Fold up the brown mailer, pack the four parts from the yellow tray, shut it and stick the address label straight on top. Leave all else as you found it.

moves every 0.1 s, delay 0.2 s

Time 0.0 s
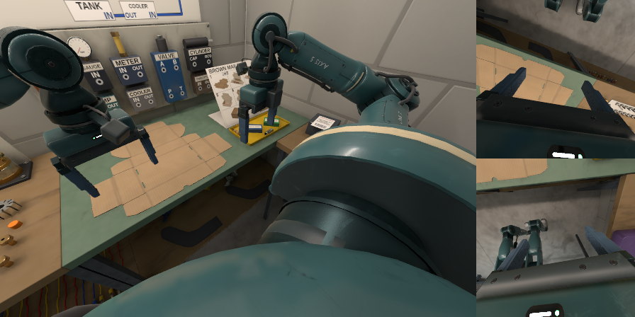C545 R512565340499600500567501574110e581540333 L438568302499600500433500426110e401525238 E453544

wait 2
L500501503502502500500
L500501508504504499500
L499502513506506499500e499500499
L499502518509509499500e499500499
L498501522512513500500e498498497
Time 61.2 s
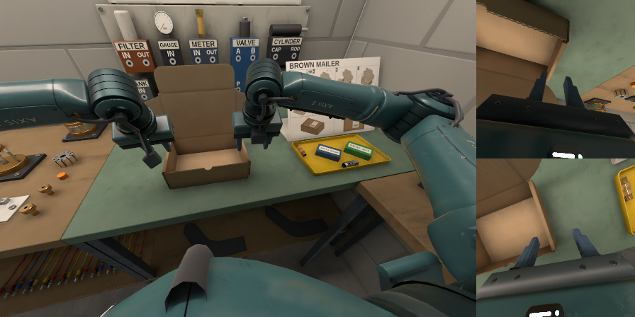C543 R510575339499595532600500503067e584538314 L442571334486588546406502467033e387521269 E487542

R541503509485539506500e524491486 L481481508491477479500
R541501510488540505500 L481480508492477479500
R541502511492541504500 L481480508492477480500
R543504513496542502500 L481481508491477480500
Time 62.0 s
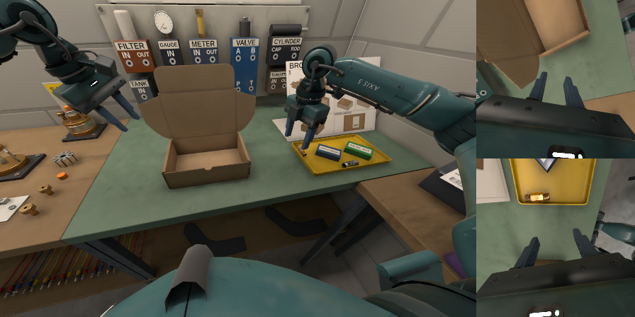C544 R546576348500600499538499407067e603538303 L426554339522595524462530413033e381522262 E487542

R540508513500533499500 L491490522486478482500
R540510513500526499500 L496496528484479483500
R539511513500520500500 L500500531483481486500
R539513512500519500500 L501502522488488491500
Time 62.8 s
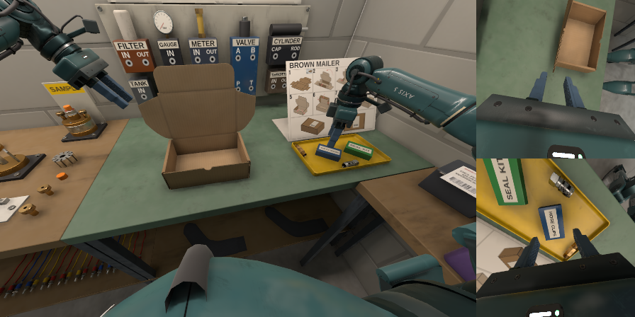C544 R580584360499600499455499411067e613541293 L421548354551585513521502402033e393523275 E487542

L500500500
hold
hold
hold
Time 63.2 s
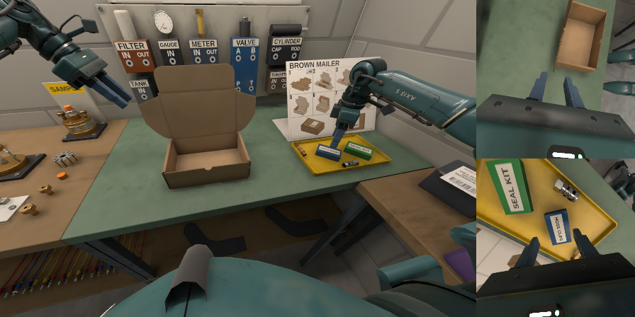C544 R582584361500600499451499413067e613541293 L421547354551585514521503402033e393523275 E487542

R499500500
hold
R499499500
hold
hold
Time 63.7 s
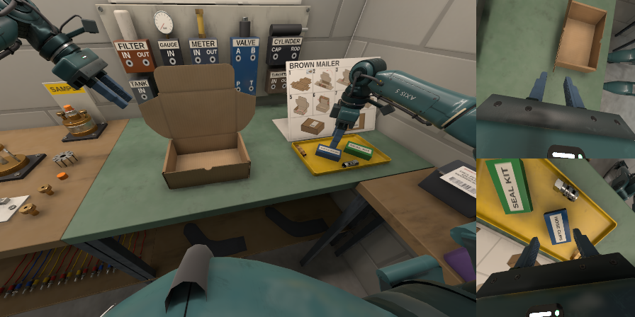C544 R582584361500600499452499412067e613541293 L421547354551585514521503402033e393523275 E487542

hold
R498514497501501500494
R497528495501502500500
R498533496500502500500e504505495
R499530498
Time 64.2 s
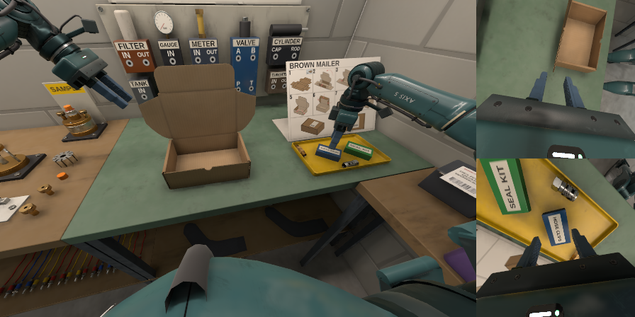C543 R581588360500600500451500413061e613542293 L421548354551585514521503402033e393523275 E487542

R500518499
hold
hold
hold
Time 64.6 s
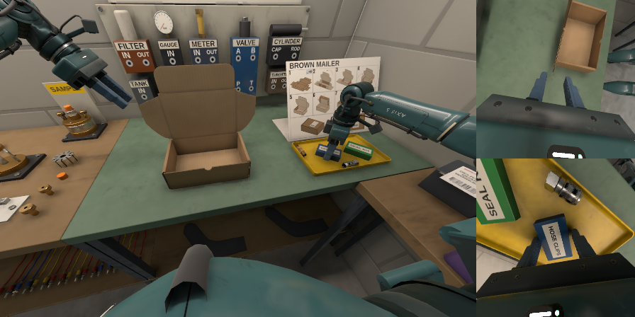C544 R581598359500600500449500414061e614544291 L421548354551585514521503402033e393523275 E487542

hold
R500500501500500500497
hold
R500500500500500500497
hold
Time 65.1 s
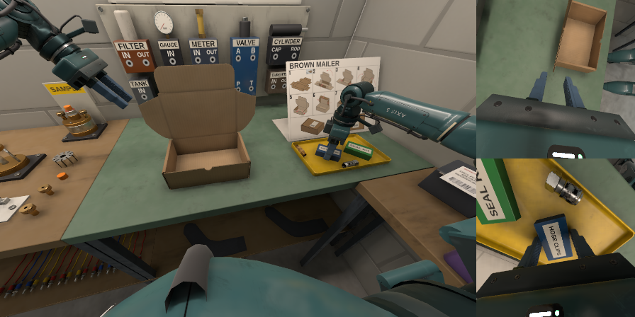C544 R581598359500600500450500414058e614544291 L421548354551585514521503402033e393523275 E487542

R500500500500500500497
hold
R500500500500500500497
hold
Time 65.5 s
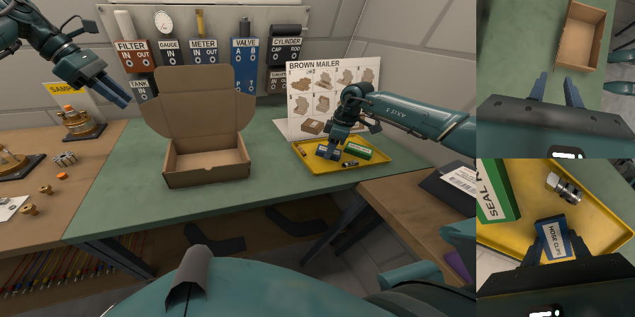C544 R581598359500600500450500414052e614544291 L421548354551585514521503402033e393523275 E487542

R500498500
R500486500500500500497
R498472500500497500500
R490462499500483500500
R482459498500468500500
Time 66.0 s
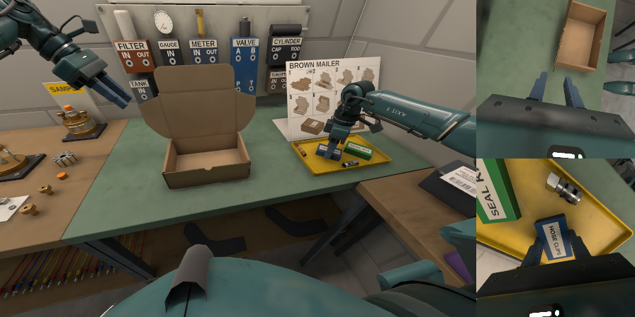C544 R581596359500600500450500414050e614544291 L421548354551585514521503402033e393523275 E487542

R471464497500458500500
R461474496500456500500
R453485495499455500500
R448491494499455500500
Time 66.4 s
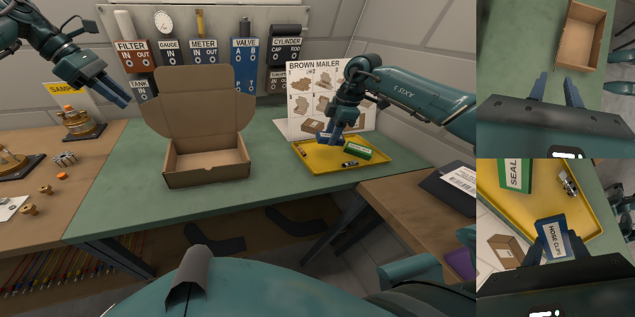C544 R574580358500600501488501401050e612540294 L421548354551585514521503402033e393523275 E487542

R445494494500455500500e477493520
R443496494500455500500
R442496494500455500500
R442496494500456500500
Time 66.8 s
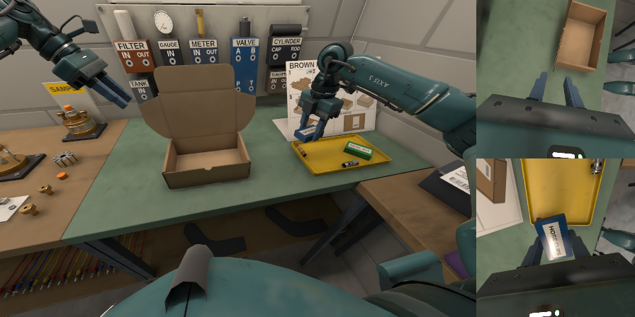C544 R552575355500600500552500414050e603538303 L421547354551585514521503402033e393523275 E487542

R443496495500457500500
R443497495499460501500
R442498496499472501500
R441499496500484500500
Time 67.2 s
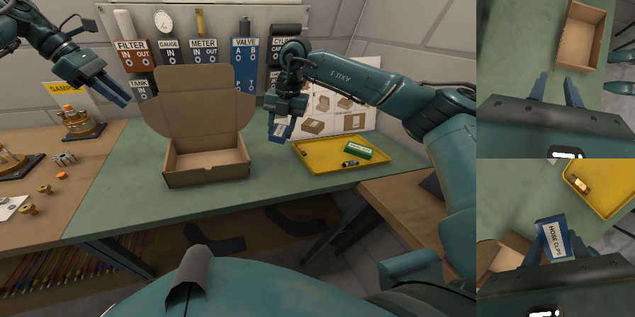C544 R528573353501600501593500464050e589536312 L421547354551585514521503402033e393523275 E487542

R440499497501490500500
R440500498501491500500
R441500499500492500500
R440500498500491501500
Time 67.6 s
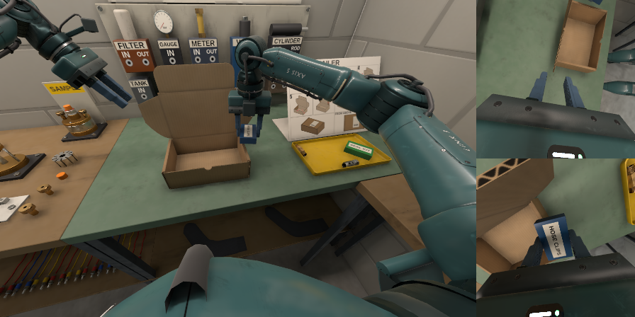C544 R502572351500600500600500495050e569535319 L421547354551585514521503402033e393523275 E487542

R440500498500491501500
R442500498501491500500
R442503498501491500500
R445509499501491500500
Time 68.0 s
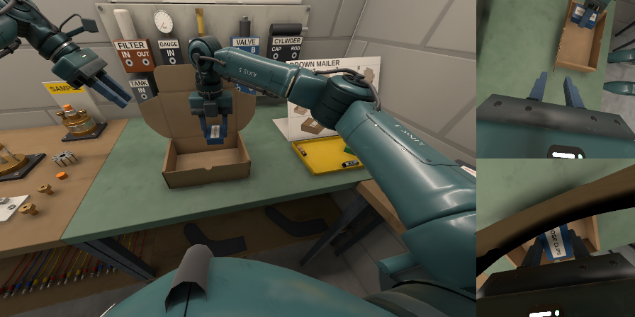C544 R477573350500600500600500508050e544533320 L421547354551585514521503402033e393523275 E487542

R464523500
R484537500
R497545502500500501500
R500544501
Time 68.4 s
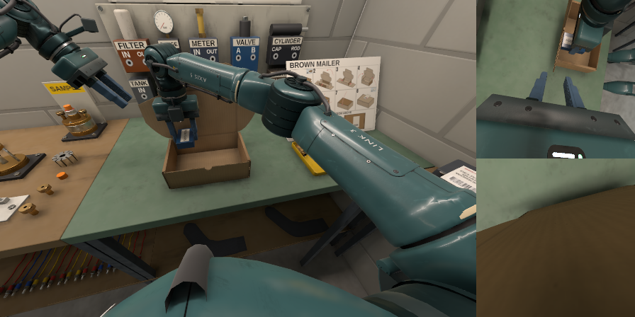C543 R455577349501600500598499519050e521533313 L421547354551585514521503402033e393523275 E487542

R501534501
R501523500
R500511500
hold
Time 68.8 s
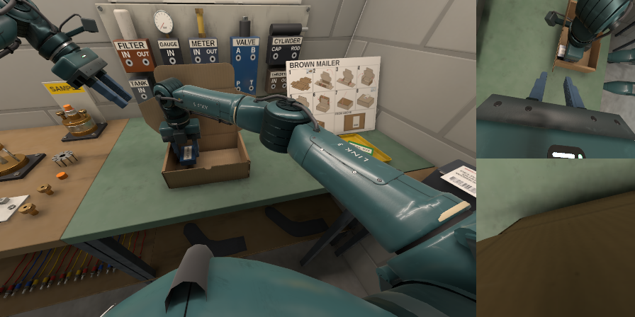C544 R454595349500600500598500519050e521542313 L421547354551585514521503402033e393523275 E487542

hold
R500499500500500500518
R500498500
R500497500
R500492500
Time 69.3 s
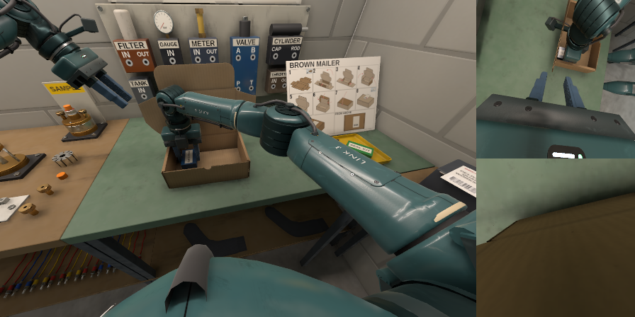C544 R454598349500600500598500519050e521544313 L421547354551585514521503402033e393523275 E487542

R500474500
R501455500
R505447500500502500500
R513450501500505500500
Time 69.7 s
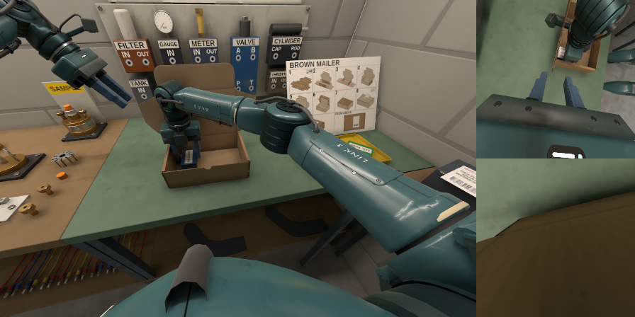C544 R454593349500600500598500519062e521541313 L421547354551585514521503402033e393523275 E487542

R535468503500517500500
R556485505500530500500
R568497506499536500500
R569501506499536500500
